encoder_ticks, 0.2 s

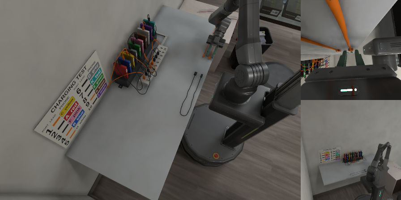R joints 54 59 89 30 88 17, 284 -218 19, -2 87 -50, -100 -3 0, 25. Torso joints 485. Base. Camera 276 705 991, 20 -41 -89, -90 -44 0
2662,2718,3058,2384,3045,2246,25,485,0,0,2048

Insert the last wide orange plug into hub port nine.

2661,2722,3061,2386,3038,2244,25,485,0,0,2048
